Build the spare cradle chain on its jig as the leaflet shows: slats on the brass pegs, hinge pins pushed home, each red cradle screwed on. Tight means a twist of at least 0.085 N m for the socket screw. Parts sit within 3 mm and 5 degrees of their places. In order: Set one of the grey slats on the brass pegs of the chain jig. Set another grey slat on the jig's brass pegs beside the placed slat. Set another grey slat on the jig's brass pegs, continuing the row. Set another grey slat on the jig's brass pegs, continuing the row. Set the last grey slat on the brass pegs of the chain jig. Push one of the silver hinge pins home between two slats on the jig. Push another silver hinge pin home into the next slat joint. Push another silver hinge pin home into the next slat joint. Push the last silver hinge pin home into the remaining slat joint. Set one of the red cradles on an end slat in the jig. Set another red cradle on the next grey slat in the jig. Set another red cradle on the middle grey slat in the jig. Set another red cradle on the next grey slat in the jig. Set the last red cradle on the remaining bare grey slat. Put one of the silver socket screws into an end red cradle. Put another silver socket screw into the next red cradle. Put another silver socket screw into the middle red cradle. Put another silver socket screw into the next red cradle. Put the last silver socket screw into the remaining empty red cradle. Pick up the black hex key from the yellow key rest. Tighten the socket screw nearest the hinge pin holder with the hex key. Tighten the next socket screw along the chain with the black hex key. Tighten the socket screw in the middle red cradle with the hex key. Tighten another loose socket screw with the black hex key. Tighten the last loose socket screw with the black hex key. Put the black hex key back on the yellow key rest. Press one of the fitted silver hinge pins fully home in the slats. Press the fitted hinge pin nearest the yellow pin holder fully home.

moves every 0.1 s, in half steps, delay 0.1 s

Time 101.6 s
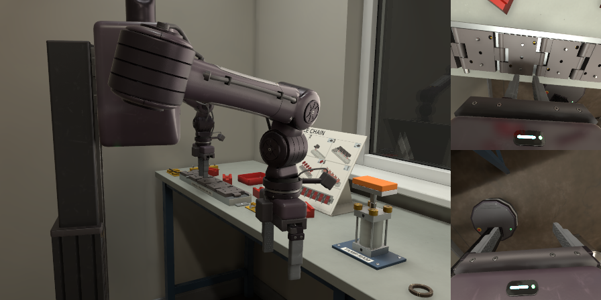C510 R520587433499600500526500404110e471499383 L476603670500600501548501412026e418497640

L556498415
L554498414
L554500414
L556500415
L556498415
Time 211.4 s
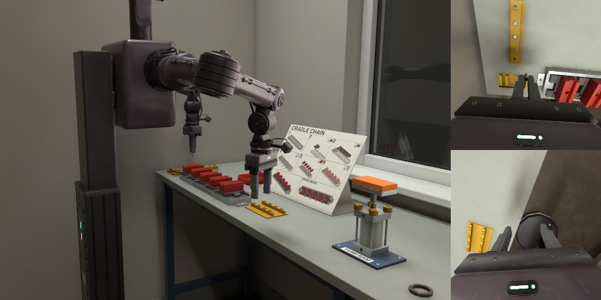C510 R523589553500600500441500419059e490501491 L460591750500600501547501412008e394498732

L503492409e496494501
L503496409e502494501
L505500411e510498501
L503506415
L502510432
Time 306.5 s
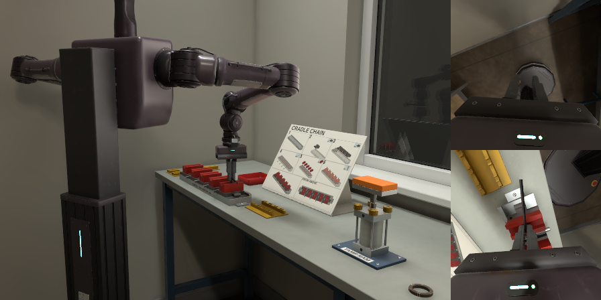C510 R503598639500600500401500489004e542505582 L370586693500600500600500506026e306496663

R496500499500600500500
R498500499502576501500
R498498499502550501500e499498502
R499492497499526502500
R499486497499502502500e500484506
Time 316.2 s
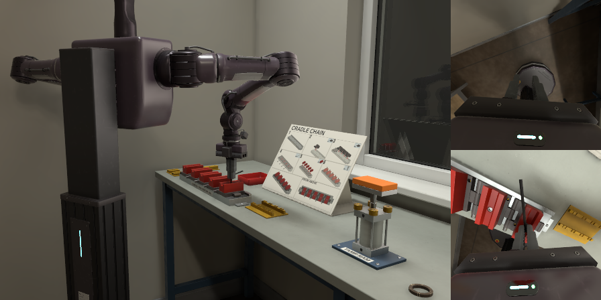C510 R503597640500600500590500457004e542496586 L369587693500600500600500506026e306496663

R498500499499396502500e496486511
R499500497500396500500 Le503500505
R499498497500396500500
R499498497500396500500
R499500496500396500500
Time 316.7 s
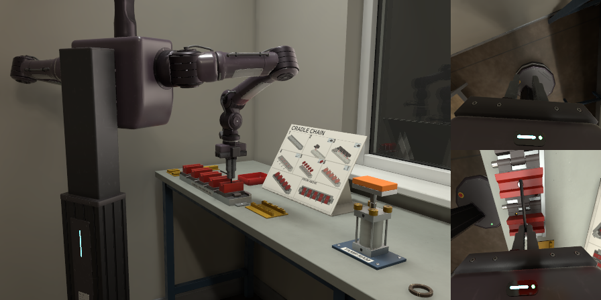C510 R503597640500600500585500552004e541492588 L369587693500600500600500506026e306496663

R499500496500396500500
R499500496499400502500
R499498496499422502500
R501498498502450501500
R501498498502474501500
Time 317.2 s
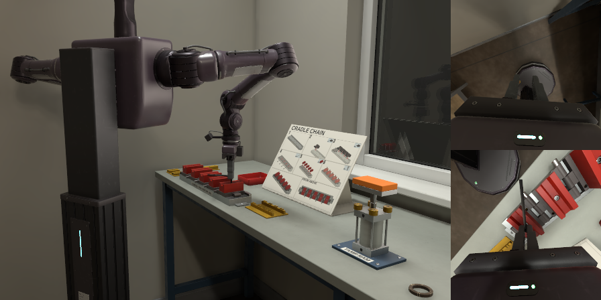C510 R503597639500600500516500599004e541489589 L369587693500600500600500506026e306496663

R499500496500492500500
R499500497
hold
hold
hold
R501500496
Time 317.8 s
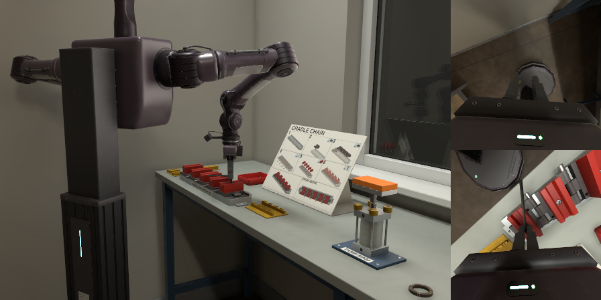C510 R502597639500600500509500600004e541489589 L369587693500600500600500506026e306496663

R501502496
R501504496
R501504498
R501504498
R501506498
hold
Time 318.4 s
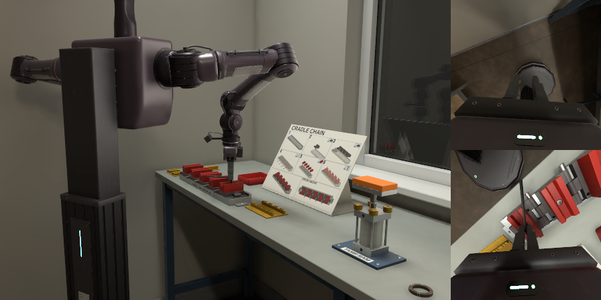C510 R503598639500600500509500600004e541489589 L369587693500600500600500506026e306496663

hold
R501500498500544500500
R501500498500588500500
R503498499500602500500
R503498499500604500500
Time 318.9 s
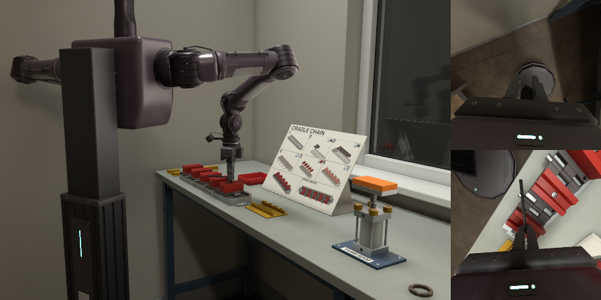C510 R503599639500600500541500591004e541491589 L369587693500600500600500506026e306496663

R503498499500606500500
R503498499501604498500e501510498 Le503502505
R503498499501604498500
R503498499500604500500
R503498497500604500500
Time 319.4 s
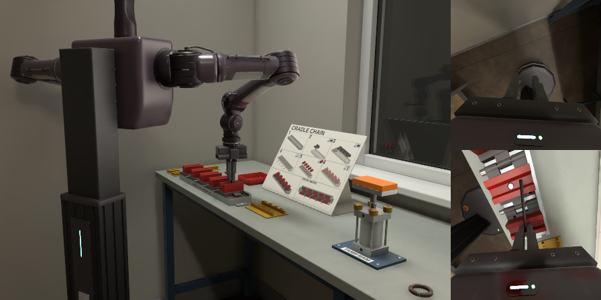C510 R503599640500600500599500515004e542496587 L369587693500600500600500506026e306496663

R501498496500604500500e502512494
R501498496501604498500
R501500496500604500500
R501498496500604500500e501506498
R502498494500604500500
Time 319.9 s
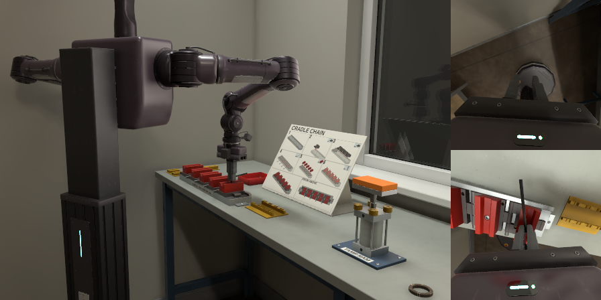C510 R504599640500600500566500425004e542500584 L370587693500600500600500506026e306496663

R501500496500604500500
R501500496500604500500
R499498496500604500500
R499498496500606500500e501506498
R499500496500606500500
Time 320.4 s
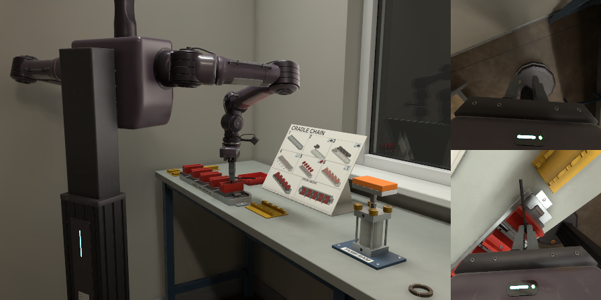C510 R504599639500600500483500401004e542503582 L369587693500600500600500506026e306496663

R499498496500604500500
R497498495500604500500
R497500497500604500500e500506500
R499500497500604500500e500490508
R499498497500604500500
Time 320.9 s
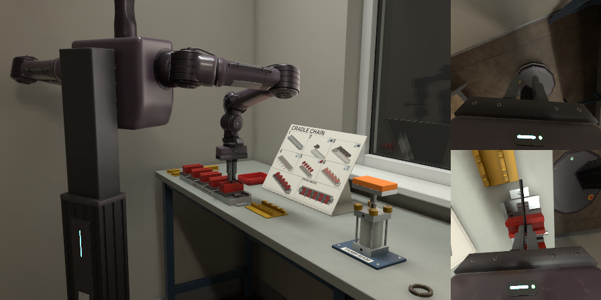C510 R503599639500600500405500470004e542505581 L370586693500600500600500506026e306496663

R499498497500604500500e499504502
R498500499500600500500
R498498499500578500500
R499498497502552501500
R501492498502526501500
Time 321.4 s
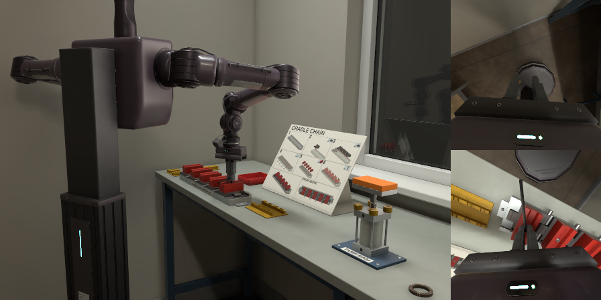C510 R503599639500600499418501557004e542506582 L370587693500600500600500506026e306496663

R501486498500500500500
R501488496500456500500e501486504
R501494496500416500500e500484506
R501498498500400500500
R501500496500396500500
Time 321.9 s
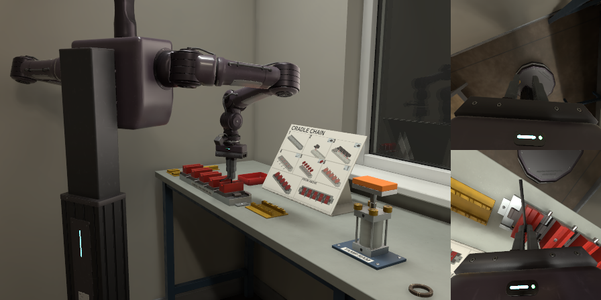C510 R503597639500600500408500538004e542504581 L369586693500600500600500506026e306496663

R503500497500396500500
R503498499500396500500e500488508
R501498498500396500500
R502498501500396500500
R502500501500396500500e500488508
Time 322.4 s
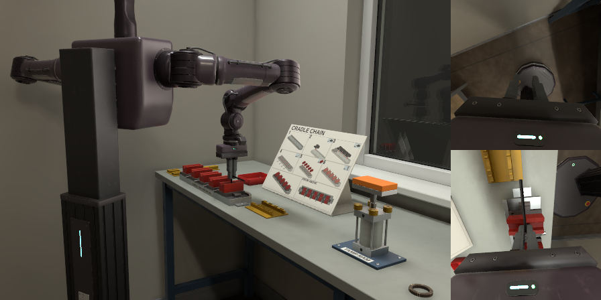C510 R504597639500600500412500452004e543502582 L370587692500600500600500506026e306496663

R502500501500396500500
R501500498500396500500
R501500498500396500500e500486508
R500498500500394500500
R500498500500394500500
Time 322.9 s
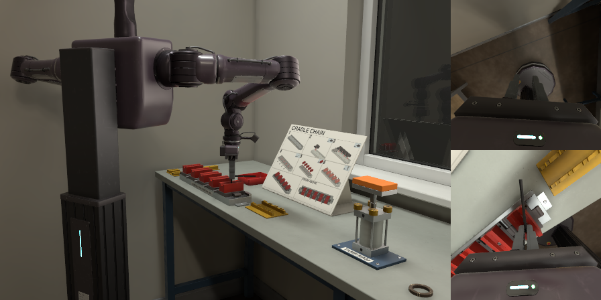C510 R504597639500600500492500400004e542498584 L370587693500600500600500506026e306496663

R498500499500396500500
R498500499502396501500
R498498499502396501500
R499498497500396500500
R499500497500396500500
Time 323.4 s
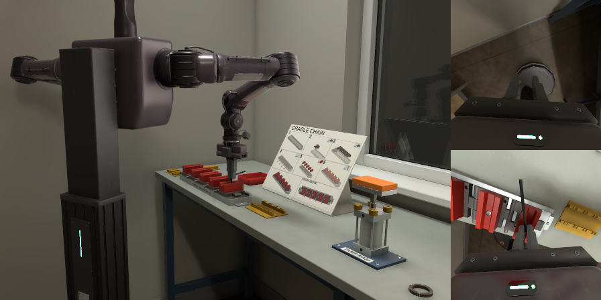C510 R504597640500600500585500448004e542496585 L370587693500600500600500506026e306496663

R498500499500396500500
R497498497500396500500e496484513
R497498497500396500500
R499498497500396500500
R499500496500396500500
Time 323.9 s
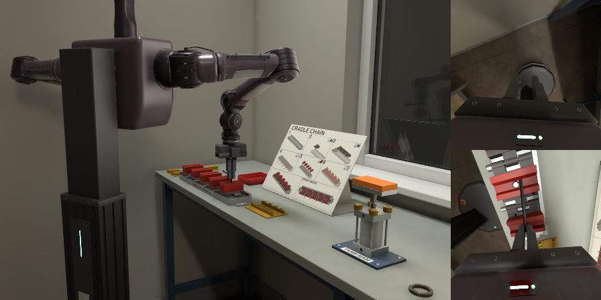C510 R503597640500600500590500543004e542493587 L369587693500600500600500506026e306496663

R499500496499396502500e498480508
R499500496499400502500
R501498498500422500500e499500504
R501498498500448500500
R501500496500474500500
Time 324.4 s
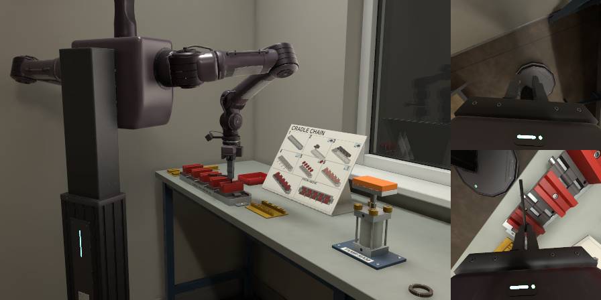C510 R503597639500600500521500598004e541490589 L369587693500600500600500506026e306496663

hold
hold
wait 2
R498500499
hold
R501502498
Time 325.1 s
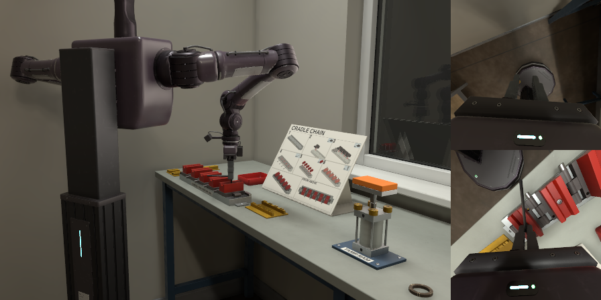C510 R503598639500600500510500600004e541490589 L369587693500600500600500506026e306496663

R501504498
R501506498
R499506497
R499504497
hold
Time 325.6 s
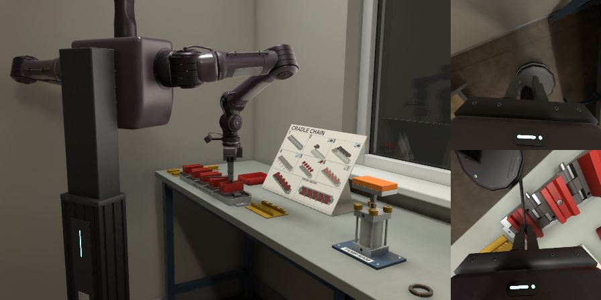C510 R503599639500600500510500600004e541491590 L370587692500600500600500506026e306496663

hold
R501498498502542501500
R500498500502586501500
R500498500500600500500e500514500
R502498501500602500500
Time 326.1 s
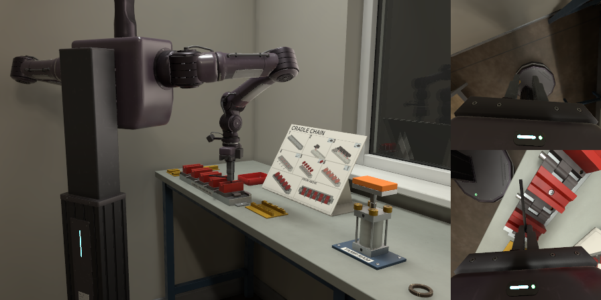C510 R503599640500600500549500587004e541493588 L370587693500600500600500506026e306496663

R502498501500602500500
R503498499502602501500e502510494
R501498498503602499500
R501500496500602500500
R503498499500602500500
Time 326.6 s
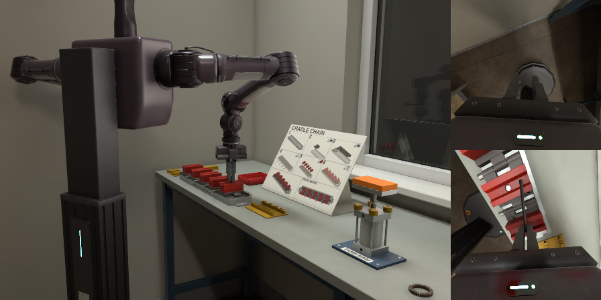C510 R503599640500600500600500508004e542496587 L370586692500600500600500506026e306496663

R503498499500602500500
R501498496500602500500e501508496
R501500496500602500500
R501498496500600500500
R501498496500602500500
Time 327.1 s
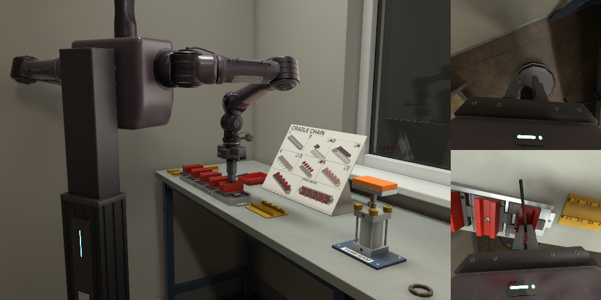C510 R504599640500600500570500428004e542499585 L370587693500600500600500506026e306496663

R501500496500602500500
R499500496500602500500e501504498
R499498496500602500500
R499498496500602500500
R499500496500602500500
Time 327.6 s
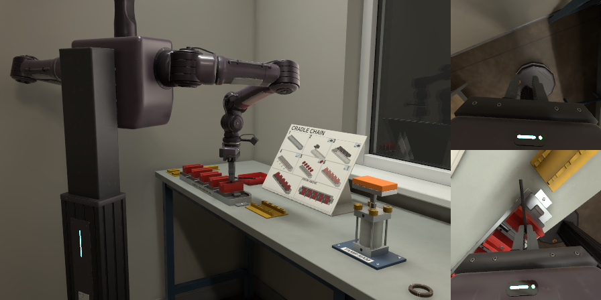C510 R504599639500600500471500404004e542502583 L370587693500600500600500506026e306496663

R499498497500602500500
R499498497500602500500e500506500
R499500497500598500500
R499498497500576500500
R499498497500550500500e499500504
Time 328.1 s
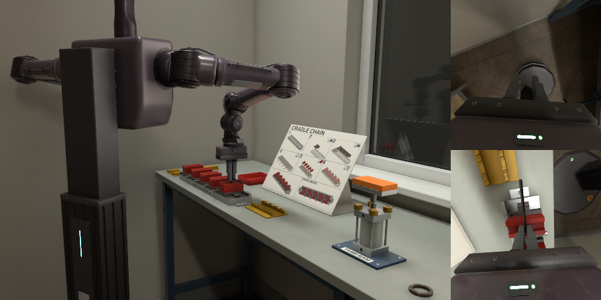C510 R503599639500600500406500466004e542505582 L369587692500600500600500506026e306496663

R499498497500526500500
hold
hold
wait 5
R499496497500524500500
R497496497500544500500
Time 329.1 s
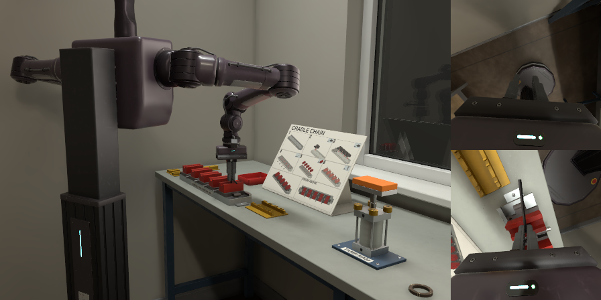C510 R503599639500600500402500482004e542505582 L370587693500600500600500506026e306496663

R497498497500540500500e501496503
R499498497500528500500
R499498497500516500500
hold
hold
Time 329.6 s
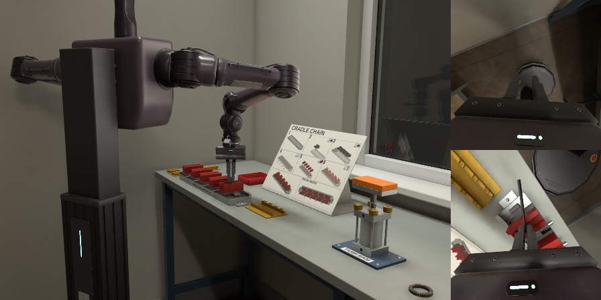C510 R503599639500600499401500511004e542505582 L370587693500600500600500506026e306496663

R499498497502492501500
R499496497500484500500
R499484497500488500500e500484506
R499472497e503468503
R501462498e501466504
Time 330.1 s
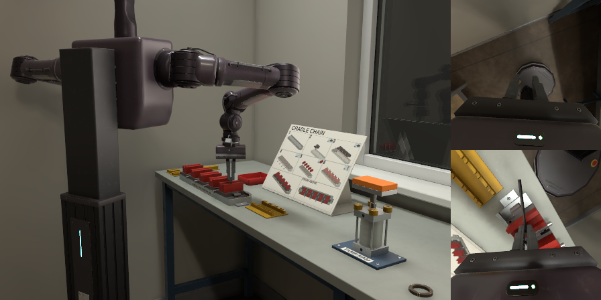C510 R503598639500600500400500504004e542504582 L370586693500600500600500506026e306496663

R501460498e503462503
R500466500500490500500e500464506
R497474501500478500500e496466513
R494484505499454502500e495474517
R496492507499430502500e495486517
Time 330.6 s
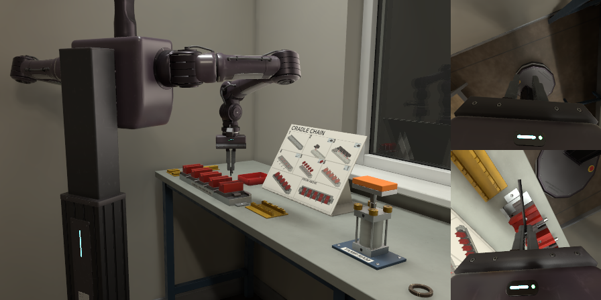C510 R503588639500600500400500495004e543494583 L370586693500600500600500506026e306496663

R495496509500416500500e497488516
R495496509500410500500
R493498508500406500500
R493500510500402500500
R495500511500400500500e493486523
